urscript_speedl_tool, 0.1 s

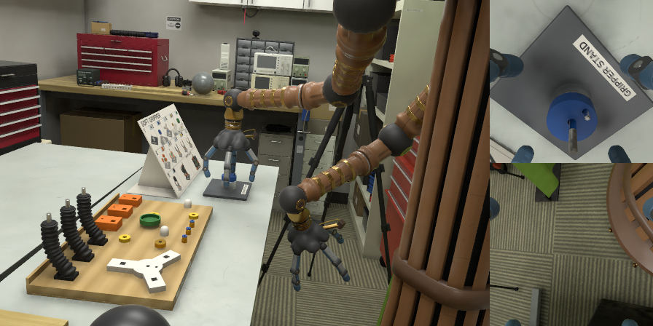R 289 691 1278, 42 85 30, -66 52 -54, 195, tips 0 -110 179, 109 0 179, 0 109 179, -109 0 179. L -21 509 1567, 0 100 0, 99 0 -10, 144, tips 0 82 179, 81 0 179, 0 -82 179, -81 0 179. Base. Camera 1311, 2 28 96, 100 -7 0

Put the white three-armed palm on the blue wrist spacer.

speedl(in_tool([0.000, 0.000, 0.000, 0.00, 0.00, 0.00]), a=5) # right
rq_move(0) # right
set_thumb([0.000, 0.000, 0.000]) # right
set_index([0.000, 0.000, 0.000]) # right
set_middle([0.000, 0.000, 0.000]) # right
set_ring([0.000, 0.000, 0.000]) # right
speedl(in_tool([0.000, 0.000, 0.000, 0.00, 0.00, 0.00]), a=5) # left
rq_move(60) # left
set_thumb([0.000, 0.000, 0.000]) # left
set_index([0.000, 0.000, 0.000]) # left
set_middle([0.000, 0.000, 0.000]) # left
set_ring([0.000, 0.000, 0.000]) # left
set_base([0.000, 0.000, 0.00])
